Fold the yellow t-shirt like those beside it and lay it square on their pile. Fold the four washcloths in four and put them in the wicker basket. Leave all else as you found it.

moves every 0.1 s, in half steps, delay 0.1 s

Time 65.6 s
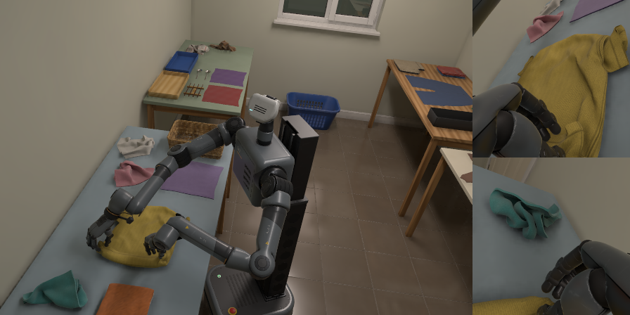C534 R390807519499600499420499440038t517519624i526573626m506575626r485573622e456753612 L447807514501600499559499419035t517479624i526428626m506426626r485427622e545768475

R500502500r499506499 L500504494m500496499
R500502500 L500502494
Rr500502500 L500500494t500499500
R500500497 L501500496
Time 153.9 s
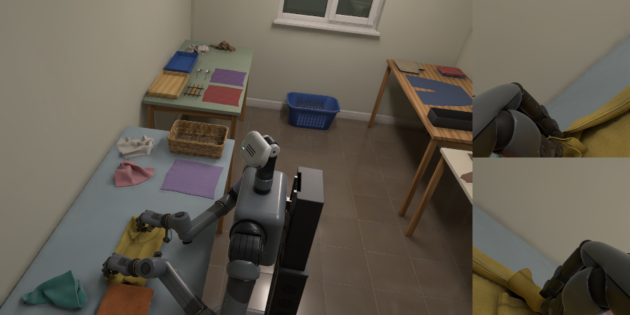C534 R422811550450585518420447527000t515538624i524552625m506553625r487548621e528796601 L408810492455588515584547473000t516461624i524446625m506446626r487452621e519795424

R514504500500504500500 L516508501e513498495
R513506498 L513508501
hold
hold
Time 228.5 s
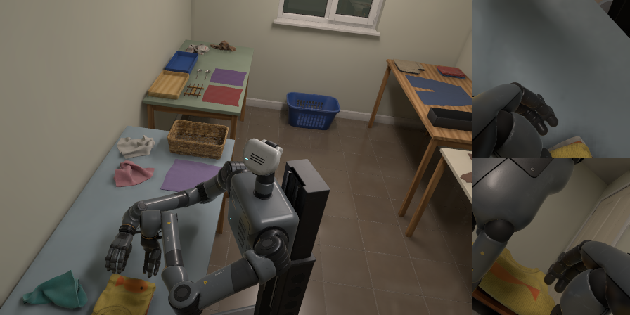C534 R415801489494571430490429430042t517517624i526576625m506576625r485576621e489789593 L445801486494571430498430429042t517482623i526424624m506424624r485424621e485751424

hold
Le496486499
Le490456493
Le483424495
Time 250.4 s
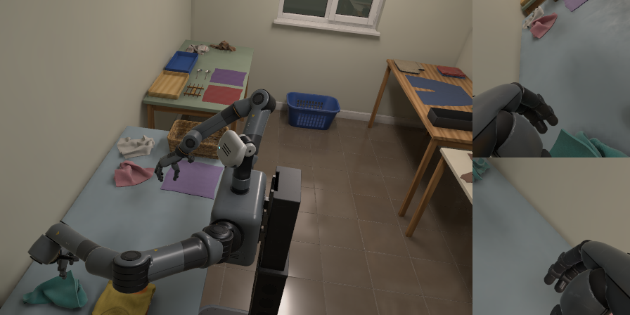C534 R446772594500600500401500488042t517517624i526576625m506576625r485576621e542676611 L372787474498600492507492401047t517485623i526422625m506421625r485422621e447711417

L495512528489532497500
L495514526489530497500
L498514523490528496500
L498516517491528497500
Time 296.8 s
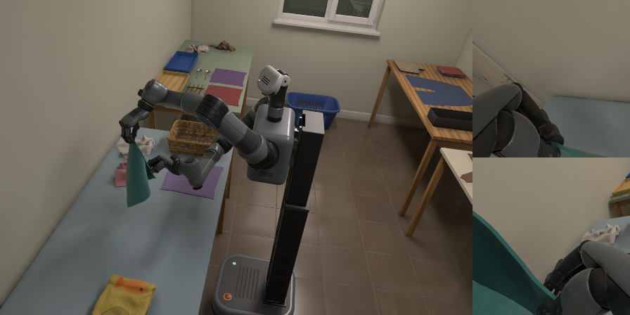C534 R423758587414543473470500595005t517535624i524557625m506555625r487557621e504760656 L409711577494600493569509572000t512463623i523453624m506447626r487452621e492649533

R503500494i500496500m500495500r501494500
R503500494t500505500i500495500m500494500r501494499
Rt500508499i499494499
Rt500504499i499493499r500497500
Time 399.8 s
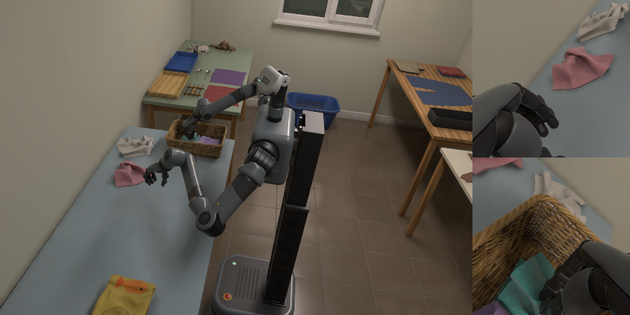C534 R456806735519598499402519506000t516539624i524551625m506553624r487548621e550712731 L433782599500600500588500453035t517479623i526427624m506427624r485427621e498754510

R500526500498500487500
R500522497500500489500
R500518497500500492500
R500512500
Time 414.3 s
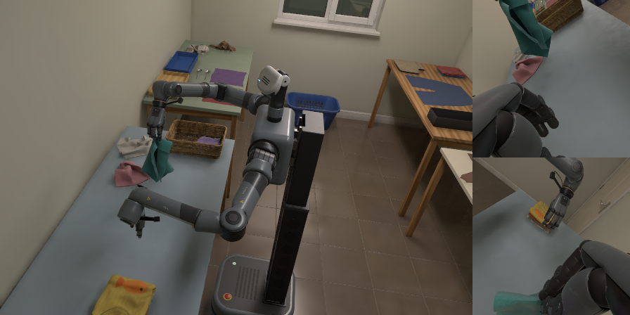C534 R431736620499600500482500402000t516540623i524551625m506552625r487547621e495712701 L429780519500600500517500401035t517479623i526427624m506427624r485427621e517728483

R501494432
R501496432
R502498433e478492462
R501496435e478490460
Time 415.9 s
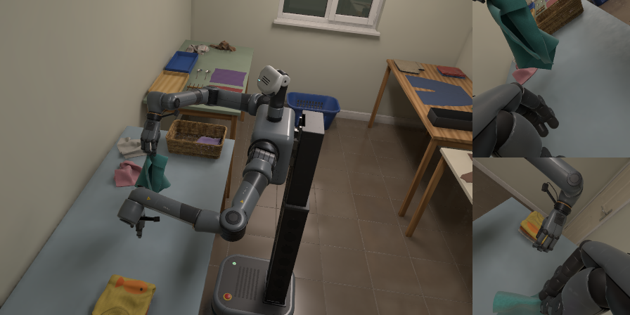C534 R431735589499600500482500402000t516540623i524551625m506552625r487547621e485709683 L429780519500600500517500401035t517479623i526427624m506427624r485427621e517728483

hold
hold
R500498500
hold
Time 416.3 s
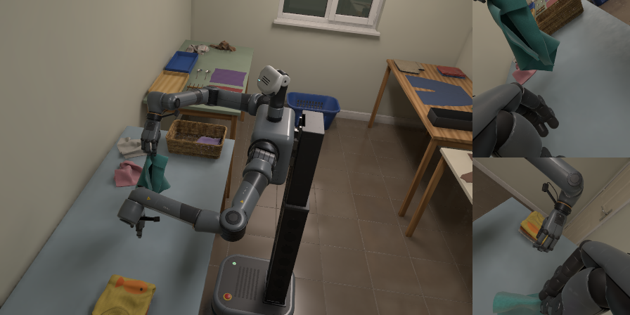C534 R432735589499600500482500402000t516540623i524551625m506552625r487547621e485709683 L429780519500600500517500401035t517479623i526427624m506427624r485427621e517728483

hold
hold
hold
hold
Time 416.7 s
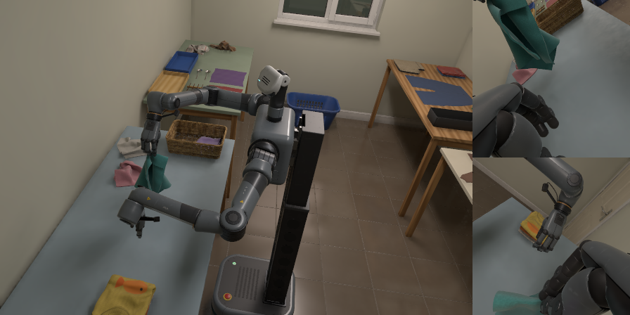C534 R431735589499600500482500402000t516540623i524551625m506552625r487547621e485709683 L429780519500600500517500401035t517479623i526427624m506427624r485427621e517728483

hold
hold
hold
hold
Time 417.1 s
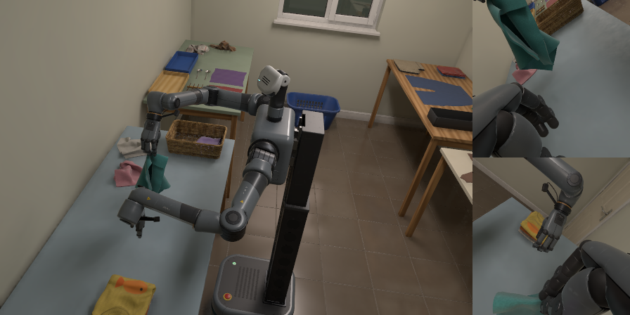C534 R431735589499600500482500402000t516540623i524551625m506552625r487547621e485709683 L429780519500600500517500401035t517479623i526427624m506427624r485427621e517728483

hold
hold
hold
hold
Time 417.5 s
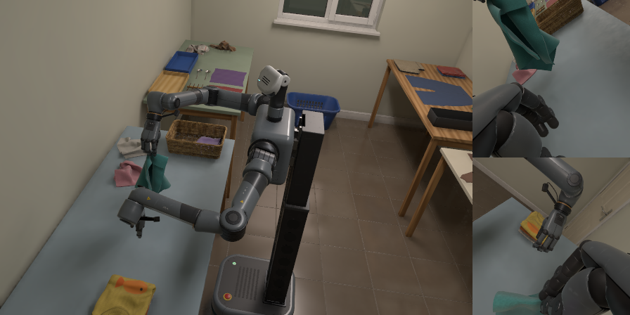C534 R431735589499600500482500402000t516540623i524551625m506552625r487547621e485709683 L429780519500600500517500401035t517479623i526427624m506427624r485427621e517728483

hold
hold
hold
hold
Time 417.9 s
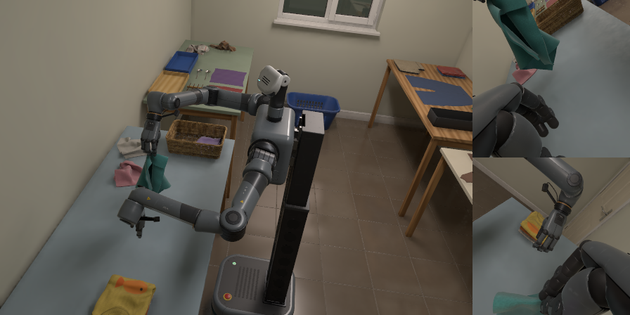C534 R431735589499600500482500402000t516540623i524551625m506552625r487547621e485709683 L429780519500600500517500401035t517479623i526427624m506427624r485427621e517728483

hold
hold
hold
hold
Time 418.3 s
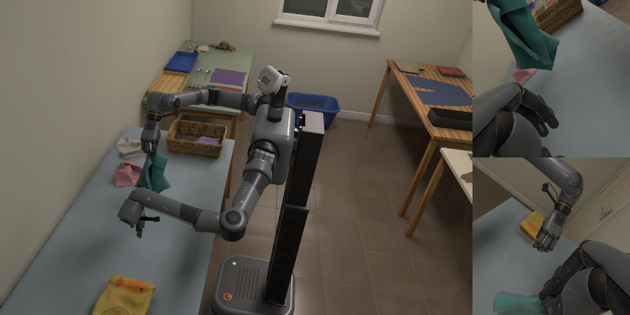C534 R431735589499600500482500402000t516540623i524551625m506552625r487547621e485709683 L429780519500600500517500401035t517479623i526427624m506427624r485427621e517728483

hold
hold
hold
hold
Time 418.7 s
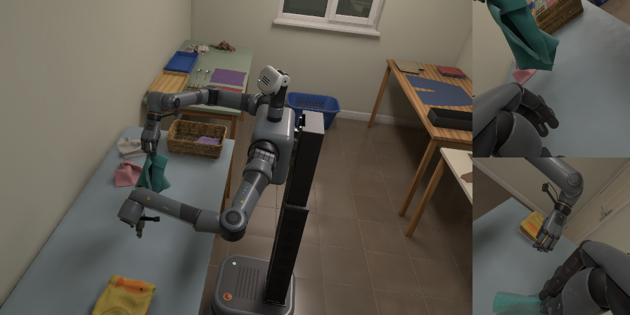C534 R431735589499600500482500402000t516540623i524551625m506552625r487547621e485709683 L429780519500600500517500401035t517479623i526427624m506427624r485427621e517728483

hold
hold
L500498503504496496500t500499500m500501500r500501500
L499498504507492493500t500498500
L497498506508490491500t500494500i500503500m500502500
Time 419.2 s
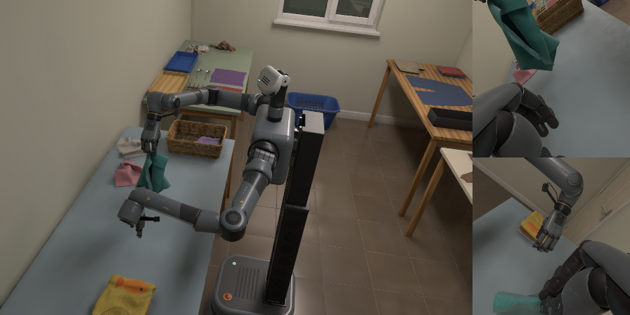C534 R432735589499600500482500402000t516540623i524551625m506552625r487547621e485709683 L429780519502600502519501402035t517479623i526427624m506428624r485428621e516728483

L497496509511488491500t500500501i500499500m500501500
L496496510512486490500t500496500i500502500m500502500
L496496510511486488500t500503500i500500501m500499500
L497496511512484487500i500501500m500499500
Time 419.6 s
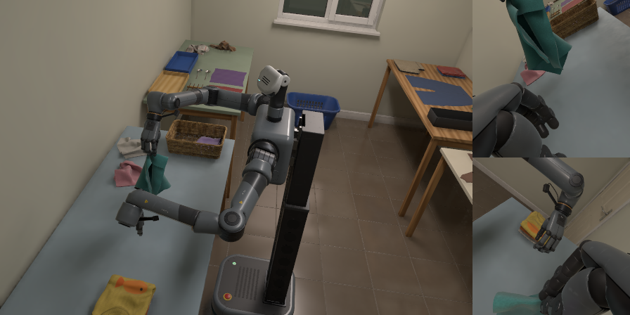C534 R431735589499600500482500402000t516540623i524551625m506552625r487547621e485709683 L428779521509599510528507404030t517475624i526428624m506429624r485428621e515730484

L498496514515482487500
L498498514515480487500
L498498514517480485500
L496496516518480484500e499504501
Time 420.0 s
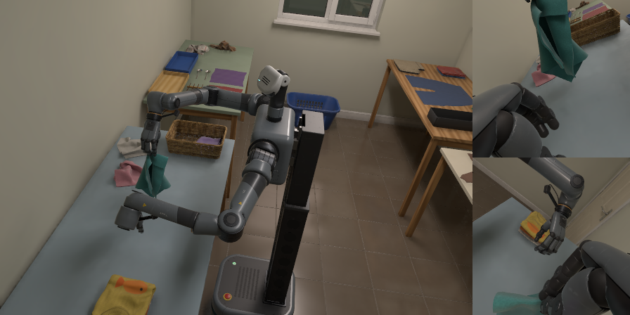C534 R431735589499600500482500402000t516540623i524551625m506552625r487547621e485709683 L428778525516596522542514410033t517478624i526429624m506428624r485428621e515732485

L495496517518480484500
L496496518518478484500
L496496521519476482500
L498496523519476482500
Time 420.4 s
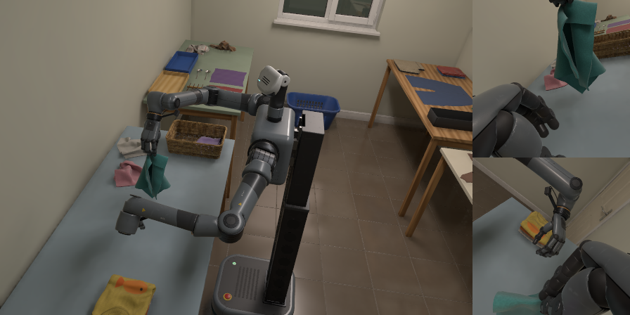C534 R431735589499600500482500402000t516540623i524551625m506552625r487547621e485709683 L427777529523590538558519421033t517478624i526429624m506428624r485428621e516733485

L498498523519478482500
L498498523519478482500
L495496523519476482500
L496498524519476482500
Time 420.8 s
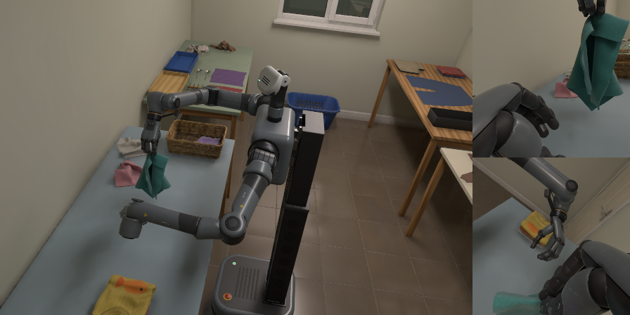C534 R431735589499600500482500402000t516540623i524551625m506552625r487547621e485709683 L426776535526580555573521435033t517478624i526429624m506428624r485428621e518736485

L498498526519476482500
L498498526519476482500
L498498526519476482500
L499498527518478484500
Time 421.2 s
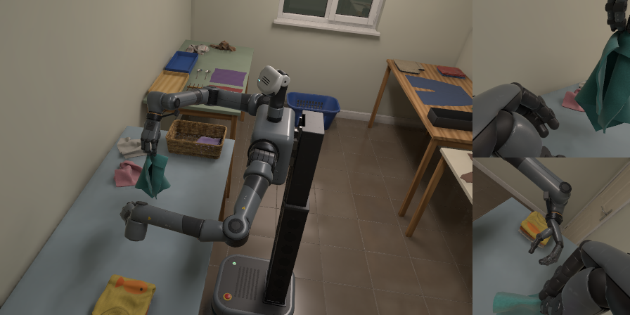C534 R431735589499600500482500402000t516540623i524551625m506552625r487547621e485709683 L425776541524567570586519452033t517478624i526429624m506428624r485428621e521738485

L498498528518478484500e515500495
L498498528518478484500
L499498527517480485500
L499500527517482485500
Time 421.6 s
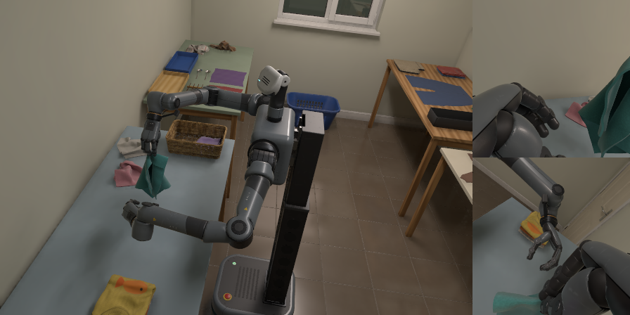C534 R431735589499600500482500402000t516540623i524551625m506552625r487547621e485709683 L425775547519554582594513469033t517478624i526429624m506428624r485428621e525738484

L499500527515482487500
L501500525514482488500
L501500523514484488500
L499498521512486490500
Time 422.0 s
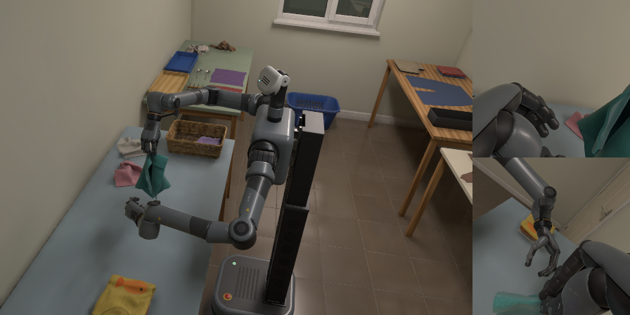C534 R431735589499600500482500402000t516540623i524551625m506552625r487547621e485709683 L424774553513543589598507483033t517478624i526429624m506428624r485428621e527739484

L499500521510486490500
L499500518508488491500
L500498514508492494500
L500500508506496497500
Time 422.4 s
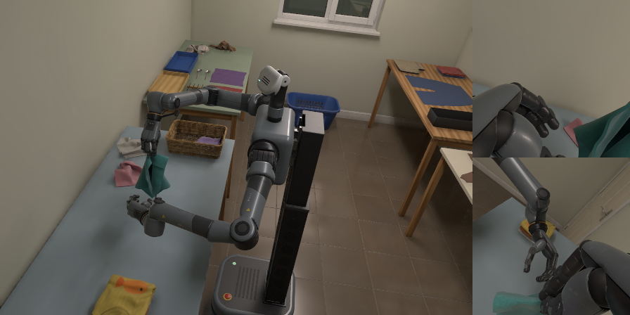C534 R431735589499600500482500402000t516540623i524551625m506552625r487547621e485709683 L424774557507535593600501493033t517478624i526429624m506428624r485428621e528738483

L502500504501498499500
hold
hold
L502500510500496500500t500497500i500501500m500503500r500503500
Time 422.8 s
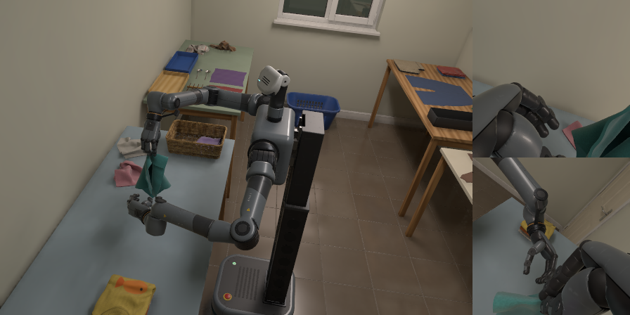C534 R431735589499600500482500402000t516540623i524551625m506552625r487547621e485709683 L424774558506534594600500494033t517478624i526429624m506428624r485428621e528738483

L502502521500492500500t500495500i500504500m500505500r500505500
L504502531500490500500
L504502537500488500500t500499500i500499500m500501500r500502500
L504504542500486500500t500495499i500502500m500501500
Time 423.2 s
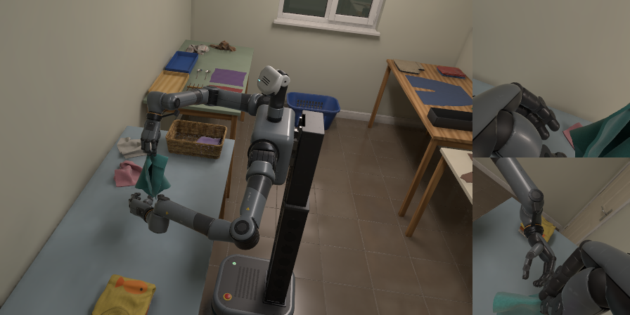C534 R431735589499600500482500402000t516540623i524551625m506552625r487547621e485709683 L424774563500534594600500500025t517474624i525432624m506433624r486433621e527735482

L505506544500486500500t500499500i500501500
L505506544500490500500t500498500
L504508542t500494498i500503499m500502499
L501512540t500501500i500501500m500499500
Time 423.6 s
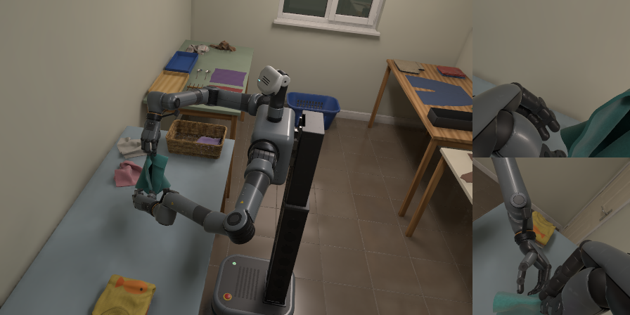C534 R432735589499600500482500402000t516540623i524551625m506552625r487547621e485709683 L425776572493534594600500508022t517472623i525433624m506433624r486433621e518725482

L502512535
L504510528499500499500i500499501m500499501
L502508521
L500504514
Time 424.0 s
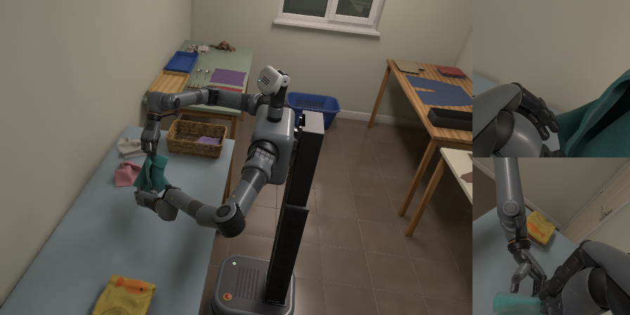C534 R431735589499600500482500402000t516540623i524551625m506552625r487547621e485709683 L425778579492534594600500508023t517473623i525433625m506433625r486433621e511722484

hold
hold
hold
hold
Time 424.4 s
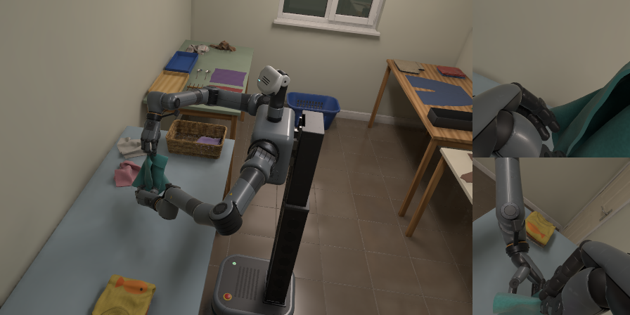C534 R431735589499600500482500402000t516540623i524551625m506552625r487547621e485709683 L425778580492534594600499508023t517473623i525433625m506433625r486433621e511722484

L500500500
hold
hold
hold
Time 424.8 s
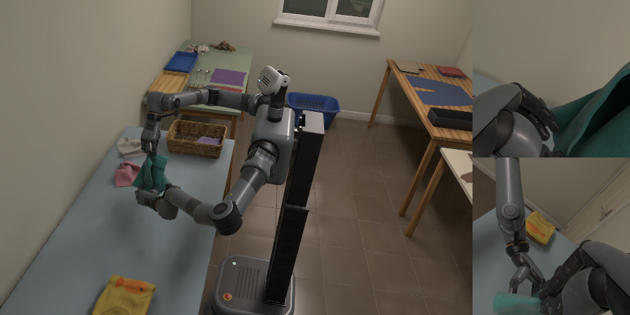C534 R431735589499600500482500402000t516540623i524551625m506552625r487547621e485709683 L425778580492534594600499508023t517473623i525433625m506433625r486433621e511722484

hold
hold
hold
hold
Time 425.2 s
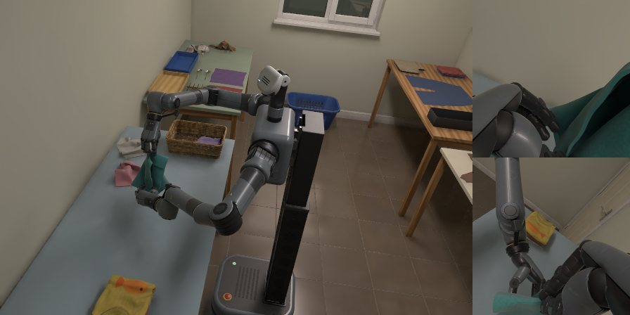C534 R431735589499600500482500402000t516540623i524551625m506552625r487547621e485709683 L425778580492534594600499508023t517473623i525433625m506433625r486433621e511722484

hold
hold
hold
hold
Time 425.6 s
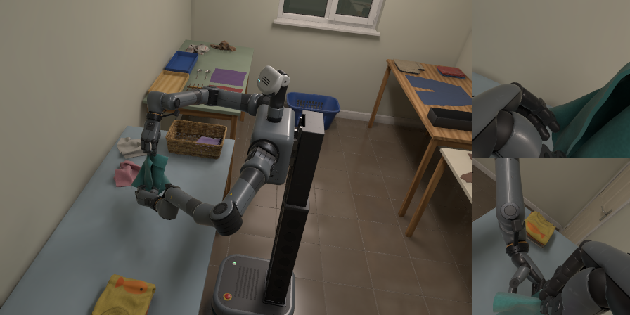C534 R431735589499600500482500402000t516540623i524551625m506552625r487547621e485709683 L425778580492534594600499508023t517473623i525433625m506433625r486433621e511722484

hold
hold
hold
hold
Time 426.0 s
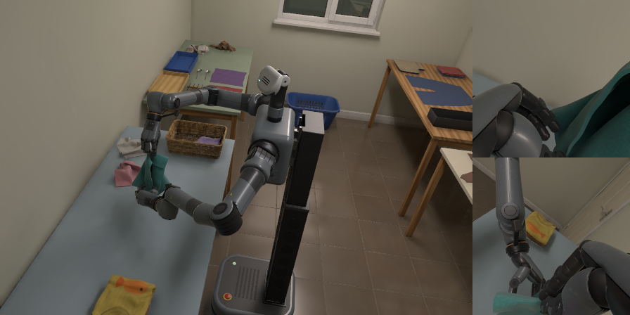C534 R431735589499600500482500402000t516540623i524551625m506552625r487547621e485709683 L425778580492534594600499508023t517473623i525433625m506433625r486433621e511722484

hold
hold
hold
hold
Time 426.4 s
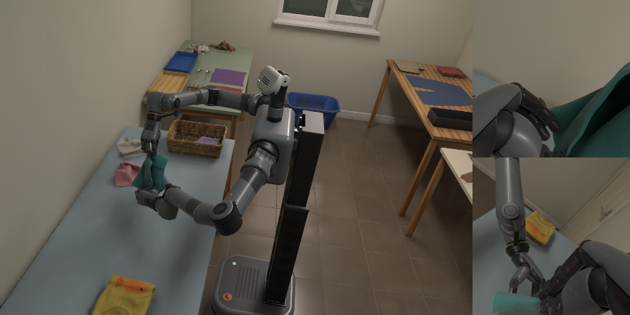C534 R431735589499600500482500402000t516540623i524551625m506552625r487547621e485709683 L425778580492534594600499508023t517473623i525433625m506433625r486433621e511722484

hold
L501500499
L501498490t500503501i500498500m500498500r500498500
L501498482
L501494473499500501500t500502500
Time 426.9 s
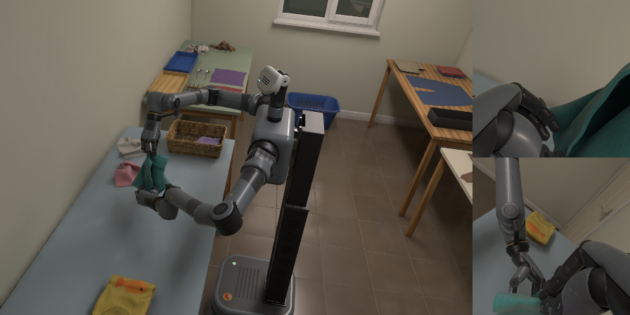C534 R431735589499600500482500402000t516540623i524551625m506552625r487547621e485709683 L425778579492534594600499508026t517475624i525432625m506432625r486432621e513723483

L502490469
L502486472
L504484476
L504476479
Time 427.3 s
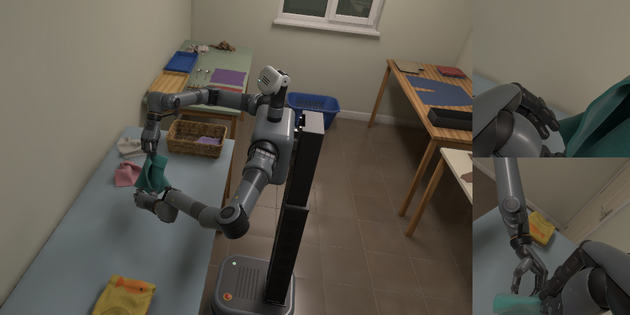C534 R432735589499600500482500402000t516540623i524551625m506552625r487547621e485709683 L425776573492535593600500508028t517476624i526431625m506431625r485431621e519723481

L502472483
L504474490
L503478494
L501486499
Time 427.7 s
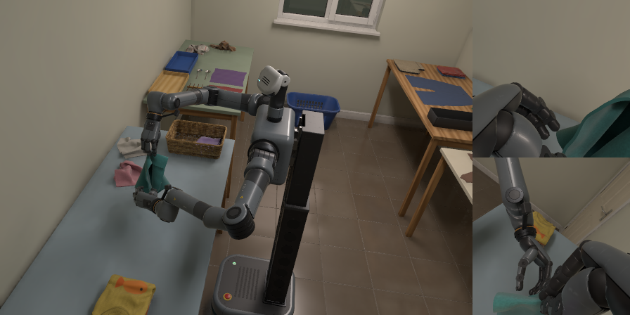C534 R431735589499600500482500402000t516540623i524551625m506552625r487547621e485709683 L426771569492535593600500508028t517476624i526431625m506431625r485431621e522720480

L500494500
hold
hold
hold
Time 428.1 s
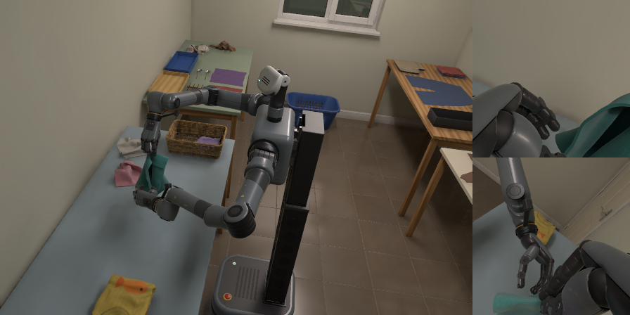C534 R431735589499600500482500402000t516540623i524551625m506552625r487547621e485709683 L426770569492535593600500508028t517476624i526431625m506431625r485431621e522720479

hold
hold
hold
hold
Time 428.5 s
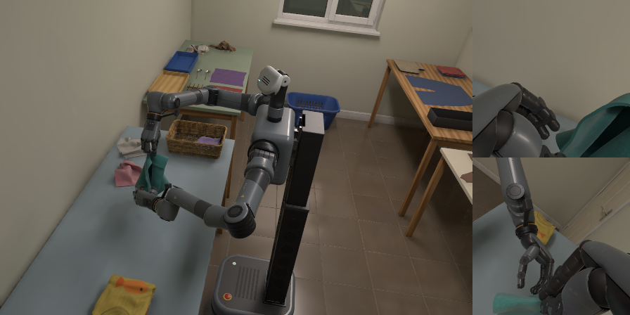C534 R431735589499600500482500402000t516540623i524551625m506552625r487547621e485709683 L426770569492535593600500508028t517476624i526431625m506431625r485431621e522720480

hold
hold
hold
hold
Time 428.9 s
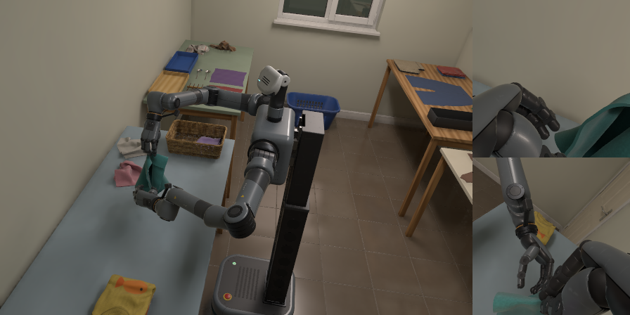C534 R431735589499600500482500402000t516540623i524551625m506552625r487547621e485709683 L426770569492535594600500508028t517476624i526431625m506431625r485431621e522720480

hold
hold
hold
hold
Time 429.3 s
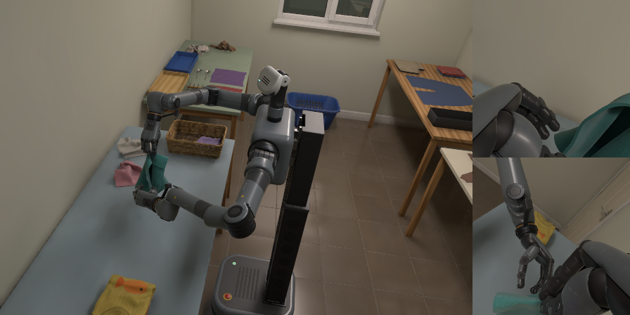C534 R431735589499600500482500402000t516540623i524551625m506552625r487547621e485709683 L426770569492535594600500508028t517476624i526431625m506431625r485431621e522720480

hold
hold
hold
hold
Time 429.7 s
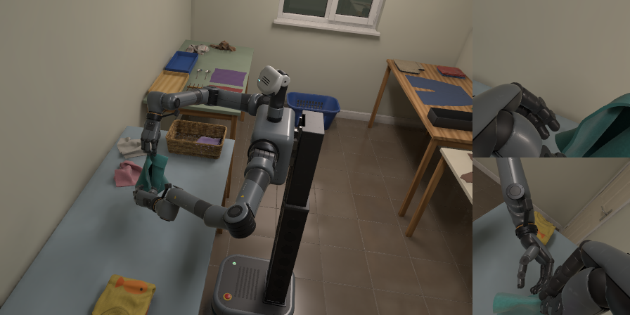C534 R431735589499600500482500402000t516540623i524551625m506552625r487547621e485709683 L426770569492535594600500508028t517476624i526431625m506431625r485431621e522720480

hold
hold
hold
hold
hold
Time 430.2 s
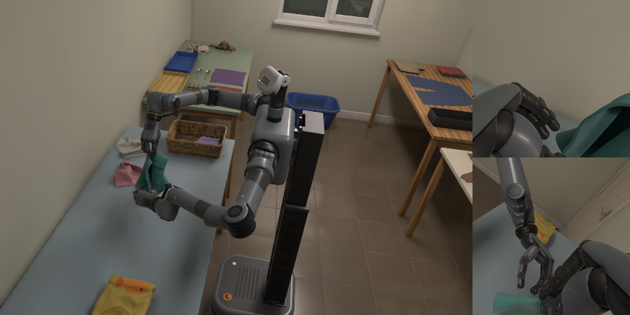C534 R431735589499600500482500402000t516540623i524551625m506552625r487547621e485709683 L426770569492535594600500508028t517476624i526431625m506431625r485431621e522720480

hold
hold
L502502507
L500506514
L501508520501500501500
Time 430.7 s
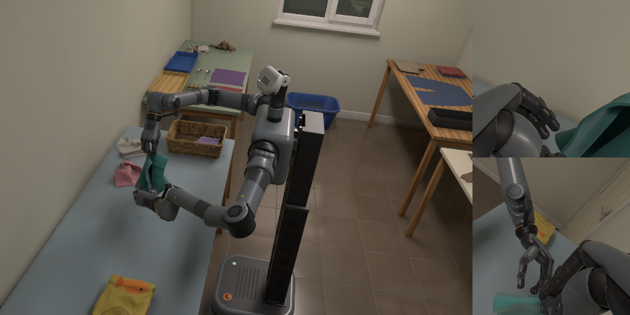C534 R432735589499600500482500402000t516540623i524551625m506552625r487547621e485709683 L426770570492535594600500508028t517476624i526431625m506431625r485431621e520719480

L499508524
L501510528
L499510527
L499512527
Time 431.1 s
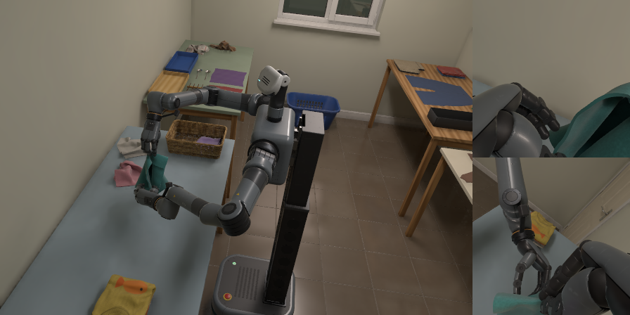C534 R431735589499600500482500402000t516540623i524551625m506552625r487547621e485709683 L426772575492534594600500508028t517476624i526431625m506431625r485431621e515718481

L498510526
L496508521
L496506516
hold
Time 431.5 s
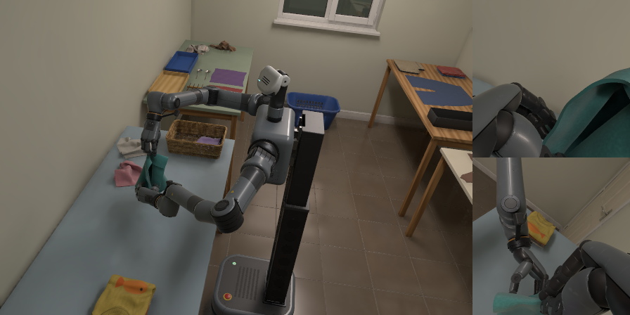C534 R431735589499600500482500402000t516540623i524551625m506552625r487547621e485709683 L426774580492534594600500508028t517476624i526431625m506431625r485431621e510718483

L500500503
hold
hold
hold
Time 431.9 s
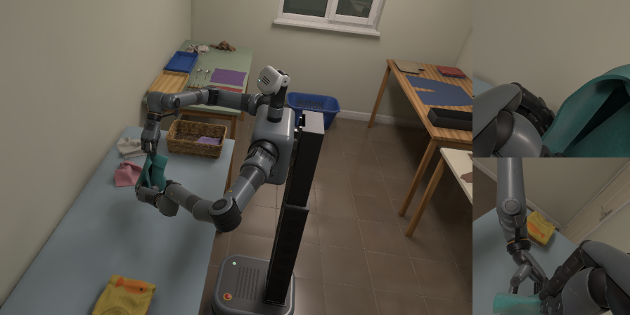C534 R431735589499600500482500402000t516540623i524551625m506552625r487547621e485709683 L425774581492534594600500508028t517476624i526431625m506431625r485431621e510718484

hold
hold
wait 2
L503502500t500496500i500504500m500504500r500504500
L503504500499502499500t500495500i499506500m500506500r500505500
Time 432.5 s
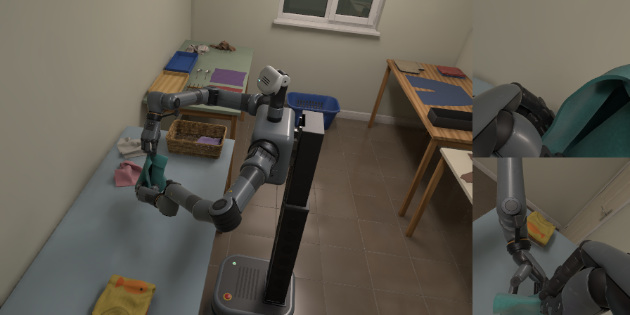C534 R431735589499600500482500402000t516540623i524551625m506552625r487547621e485709683 L425774581492534594600501508028t517475624i526431625m506431625r485431621e510718484

L504506498t500495500m500506500r500505500
L503506497500500500500t500496500i499506500m500506500r500505500
L503506497t500496500i499506500m500506500r500505500
L503506497t500496500i499506500m500506500r500505500
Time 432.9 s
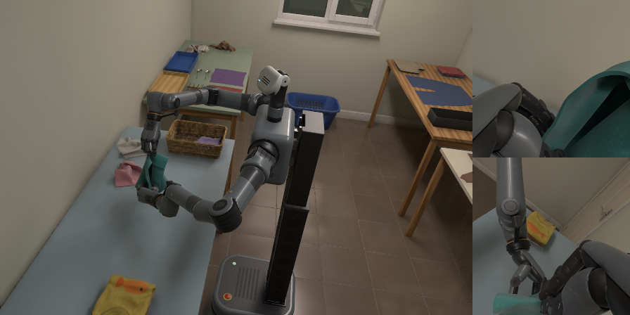C534 R431735589499600500482500402000t516540623i524551625m506552625r487547621e485709683 L426776581493534594600500508014t517470624i525439625m506439625r486438621e511719483

Lt500496500i499506499m500506499r500505500
Lt500496500i499506499m500506499r500505500
Lt500496500i499506500m500506500r500505500
Lt500495500m500505500r500506500
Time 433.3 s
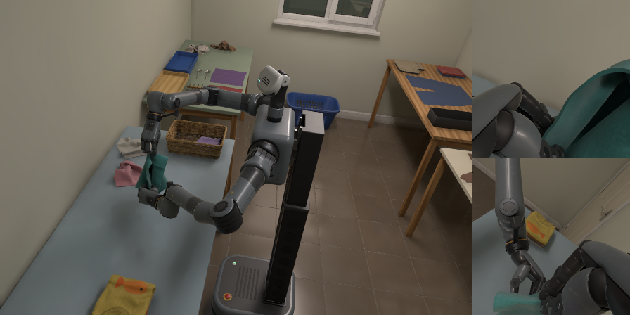C534 R431735589499600500482500402000t516540623i524551625m506552625r487547621e485709683 L426776580493534594600500508002t517465624i524446625m506446624r487444621e511720483

Lt500495500i499506499m500505500r501506500
Lt500493499m500505499r501506500
Lt501490497i499507498m500504498
Lt502478492i499514495m500507496
